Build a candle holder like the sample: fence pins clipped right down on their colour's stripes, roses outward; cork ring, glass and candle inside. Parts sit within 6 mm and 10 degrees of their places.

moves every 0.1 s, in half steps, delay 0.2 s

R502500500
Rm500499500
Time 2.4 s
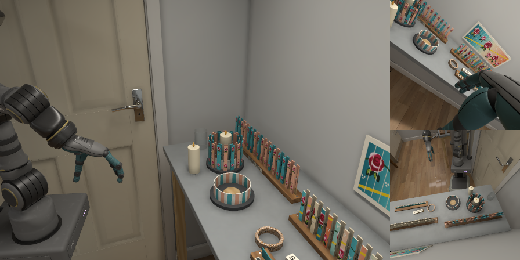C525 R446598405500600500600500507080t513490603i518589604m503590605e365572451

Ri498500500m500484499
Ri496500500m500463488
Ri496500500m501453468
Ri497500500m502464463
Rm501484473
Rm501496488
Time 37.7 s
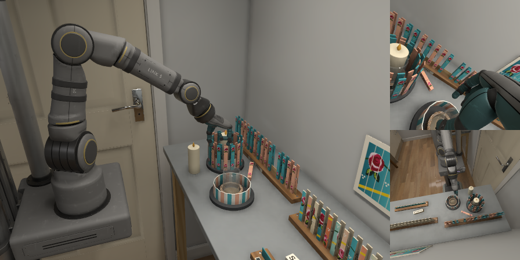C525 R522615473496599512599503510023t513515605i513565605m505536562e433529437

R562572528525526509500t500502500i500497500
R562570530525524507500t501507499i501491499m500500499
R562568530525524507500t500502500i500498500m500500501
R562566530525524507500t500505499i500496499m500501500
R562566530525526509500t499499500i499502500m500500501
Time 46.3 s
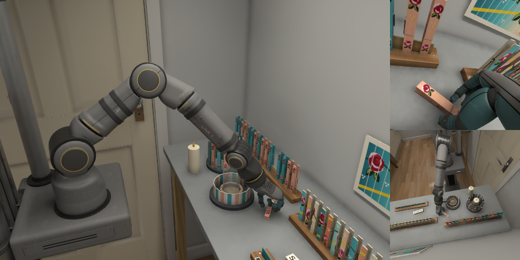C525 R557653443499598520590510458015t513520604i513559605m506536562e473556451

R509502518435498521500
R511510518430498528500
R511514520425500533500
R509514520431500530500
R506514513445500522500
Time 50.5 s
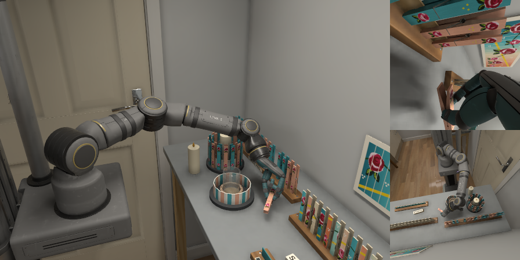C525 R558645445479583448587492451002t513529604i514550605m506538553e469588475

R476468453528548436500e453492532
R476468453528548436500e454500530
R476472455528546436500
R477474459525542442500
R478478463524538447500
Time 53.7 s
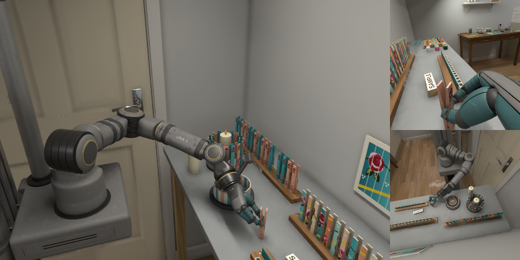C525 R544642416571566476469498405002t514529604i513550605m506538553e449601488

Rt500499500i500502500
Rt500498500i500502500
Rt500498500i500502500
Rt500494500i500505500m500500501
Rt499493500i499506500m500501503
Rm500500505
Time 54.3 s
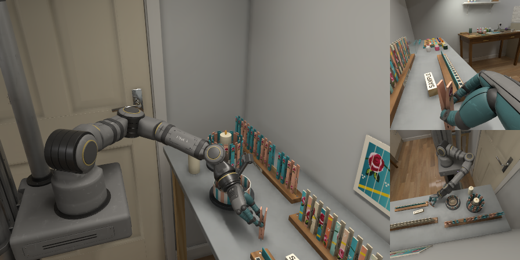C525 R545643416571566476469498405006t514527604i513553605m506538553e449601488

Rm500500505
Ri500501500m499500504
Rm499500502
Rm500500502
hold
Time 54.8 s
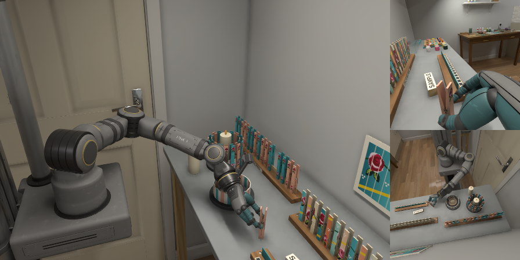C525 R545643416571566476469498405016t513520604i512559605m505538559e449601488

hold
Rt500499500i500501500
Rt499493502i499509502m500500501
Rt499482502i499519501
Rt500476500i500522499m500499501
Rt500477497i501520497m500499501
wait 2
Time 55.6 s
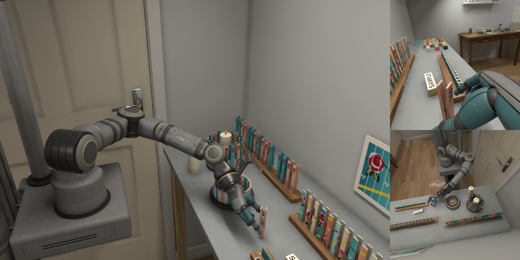C525 R545643416571566476469498405045t513500606i512580606m506537562e449601488

hold
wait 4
R491492502t500506501i500499500
R480482507t501510499i500493501
R463466512t500513494i500489496e461488515
R453454514498498502500t500514488i500486489e448480519
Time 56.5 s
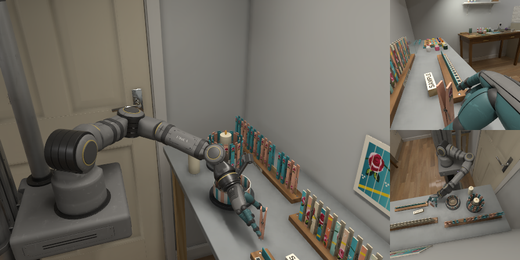C525 R544642416571566476469498405059t512491603i513588604m506537562e448601488

R461452511495488507500t500511488i500488487e454470516
R475456506492476513500t501511492i501490491e467448512
R492454499487458524500t501511496i501490496
R501450496484444534500i501491499
R503444492481434539500
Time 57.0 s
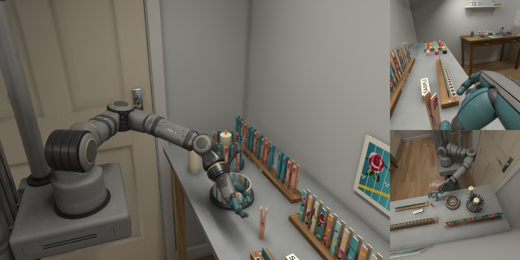C525 R537634419571568478475495403029t513511592i513568593m506537562e440595491

R503446492481432539500t500500499i500499499
R505454493484440534500t500502500i500499499m500500499
R507468493486448530500t501500500i500499500m499500500
R514484492486450530500t500498500
R520496491484446532500t500501499i500496499m500500499
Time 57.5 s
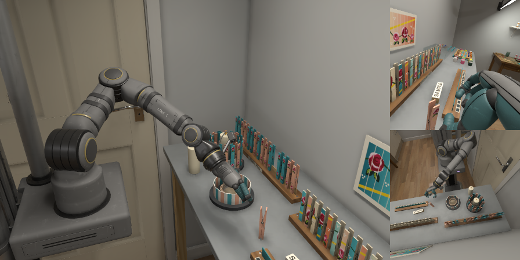C525 R537624419557582497520483403017t513518590i514560591m506537562e441565484

R526504491483438536500t500501500i500499500m500500501
R530506491481432539500t500504500i500498500m500500499
R532506492480428541500t500500501i499502501m500500501
R532504494480426541500i500502501
R532504494481428539500
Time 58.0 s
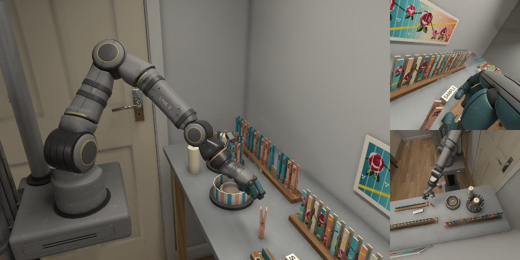C525 R540624418535594506559483421015t514520590i514558591m505537562e447543464

R530502493483432538500
R523500494486446530500
R517500495490462521500
R509500498496478511500
hold
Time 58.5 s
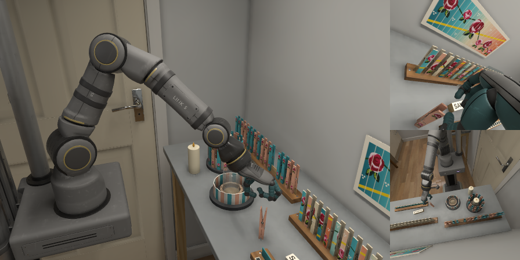C525 R545626416505600502592496461016t514519591i514560592m505537562e455535440

R502500500
hold
hold
hold
R500506498
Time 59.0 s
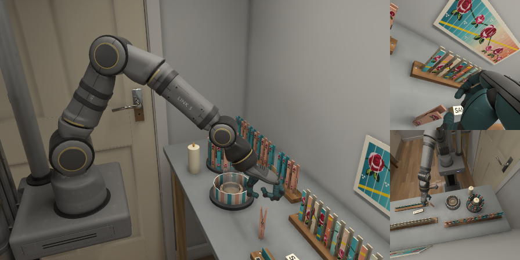C525 R546625416500600500595500470016t514519591i514560592m505537562e456536436

R500512498
R501526496
R501536496
R501544496
R500542498
R500536498
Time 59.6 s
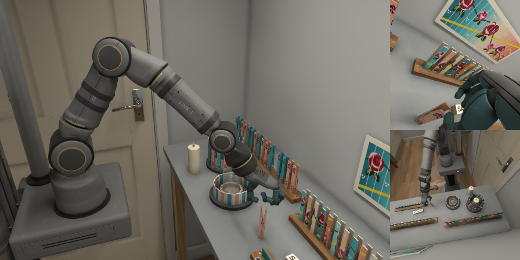C525 R546630416500600500595500470016t514519591i514560592m505537562e458537435

R500524500
R500514498
R500506500
hold
hold
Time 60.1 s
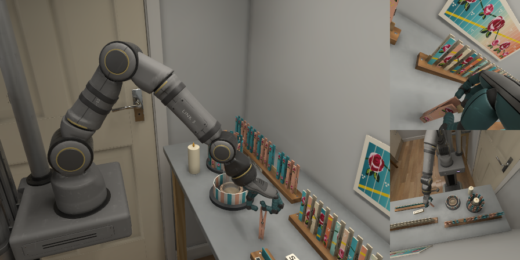C525 R546636416500600500595500470016t514519591i514560592m505537562e461539435

hold
R500498500500498500500t501505500i500495500
hold
Ri501495500
R502500498i501494500
Rt500501500
Rt500502500i500494500
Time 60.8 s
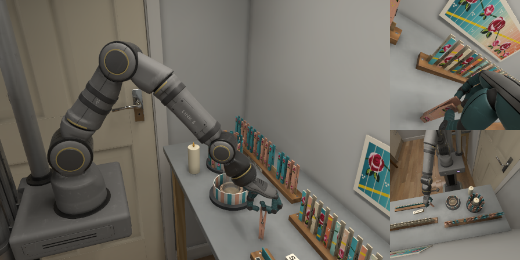C525 R546636416500600500596500471010t514524591i514555592m505537562e461539435

R500500500t500498499i500499499
Rt500504498i501495497m500500499
Rt501510495i502490494m500500497
Rt501514494i502487493
Rm500500497
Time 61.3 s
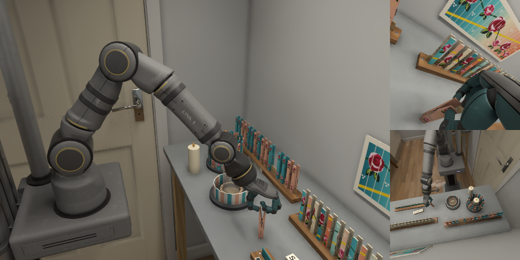C525 R546636416500600500596500471007t514524590i515550592m505537562e461539434

Rt502514494i501486492m500500497
hold
Rt503514493m500500497
Rt503514493i501487492
hold
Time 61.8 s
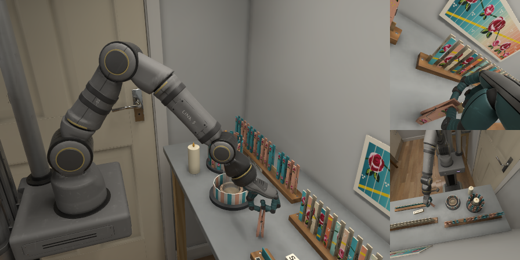C525 R546636416500600500596500471002t514527590i517547591m505537557e461539434

Rm500500498
hold
hold
R500482500i503488493m500501498
R500466502
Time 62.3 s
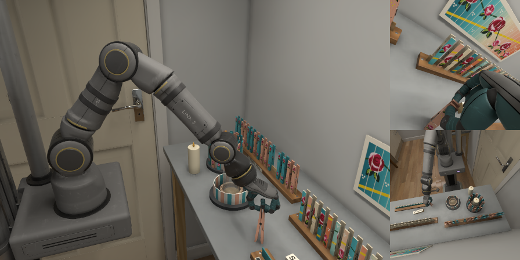C525 R546636416500600500596500471001t516527590i516547591m505537554e461539434

R492448511500496500500
R477442524500490500500
R450434550500480500500
R420428571500472502500
R395426585500466502500
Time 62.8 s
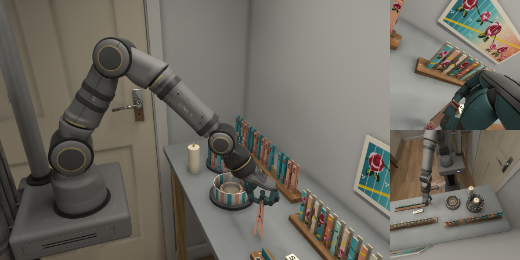C525 R545629417500600500596500472002t516527590i516546591m505538552e457536435

R382434590500464502500
R384452601500462502500
R399474610500462502500
R429500621500464500500
R459520625500468500500
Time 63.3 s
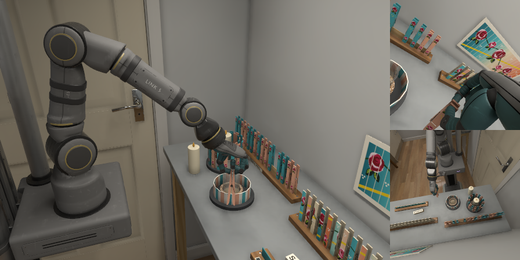C525 R525615433500600500600500494002t516527590i516546591m505538552e433527428

R485530607502478500500
R499530581502486502500
R506520548
hold
hold
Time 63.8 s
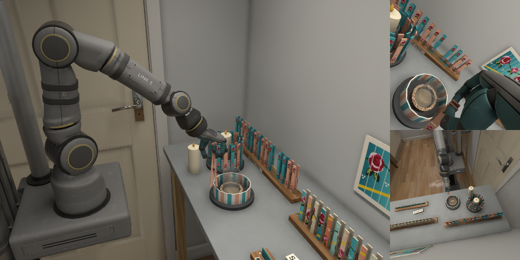C525 R516618456500600500599500514002t516527590i516546591m505538552e430527427

hold
Rt500514492
hold
hold
hold
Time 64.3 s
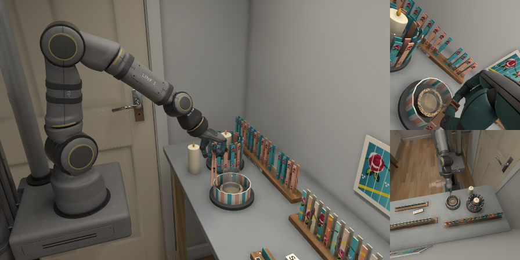C525 R516619459500600500599500516002t516527590i516546591m505538552e431527429

R502498498
hold
hold
hold
R504502501510500502500
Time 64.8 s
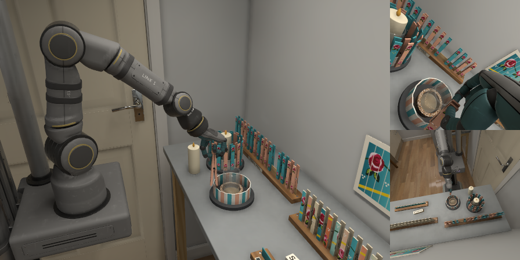C525 R516619459500600500599500516002t516528590i515546592m505538552e431527429

R506504501520500504500
R508508499528500505500
R509510498528500505500
R508514499522500502500
R506522501
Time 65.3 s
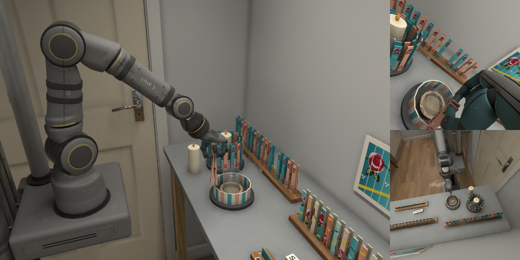C525 R517620459498600508599501516002t516528590i515546592m505538552e432527430

R504532503506500499500
R500542500
R500546500
R498544500
R500534498
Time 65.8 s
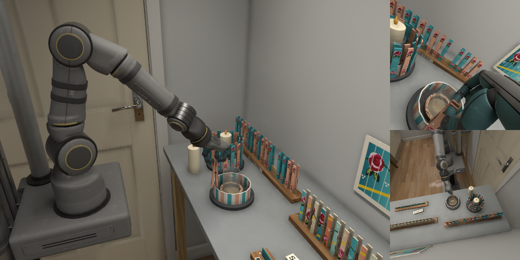C525 R518625460497598518599500516002t516528590i515546592m505538552e436528432

R500524498
hold
R500506500
hold
hold
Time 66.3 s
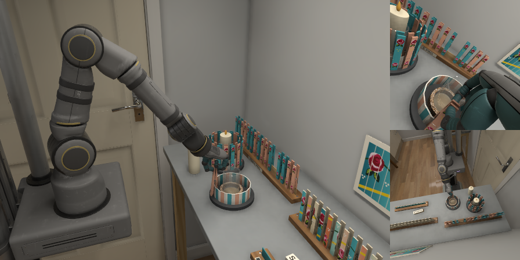C525 R517632460497598518599500516002t516528590i515546592m505538552e441529434

hold
hold
Rt500507497i501494497
Rt500499500i500500501
Ri500501500
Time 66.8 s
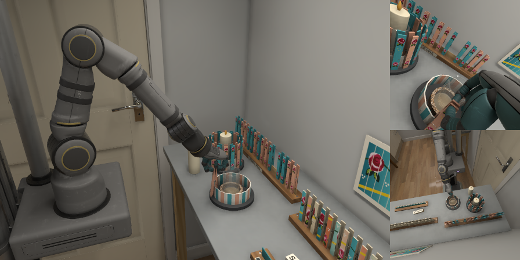C525 R517632460497598518599500516002t516528590i515547592m505538552e441529434

Rt500500499i500501499
Rt500499499i500501499
R504498501t500498499i500502499
R502486500498500500500t499492499i499511499m500499504
R502470500496500499500t499491499m500500505
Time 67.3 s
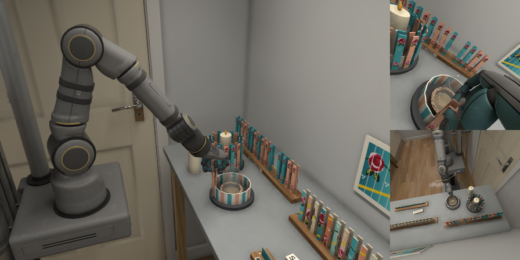C525 R517632460497598518599500516007t515524591i515550592m505538552e441529434

R504454501494500499500t498493500i499507500m500500505
R506444501t499500500m500500505
R524444504494498499500t500504500m500500504
R553450510494496501500m500499504
R591462517492494501500e540520548
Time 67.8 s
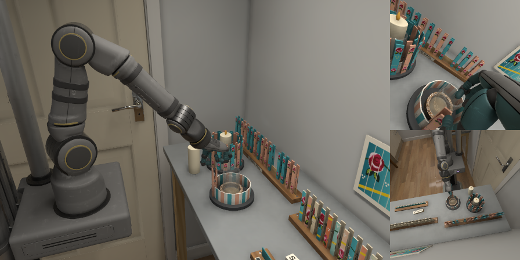C525 R518625460498599516599500516019t514516591i514559591m505537559e436528432

R622472524492490499500e571534570
R641482532494490499500e592548576
R648488535494488497500e605560570
R652496536494490497500
R652504534494490497500
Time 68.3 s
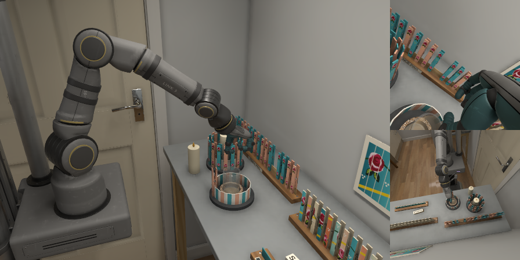C525 R538618464497599510598501521016t514519590i514559592m505536562e444532441

R648510533494490497500
R639516529494490497500
R613526525496490497500
R576536516497492495500
R541544508497496495500
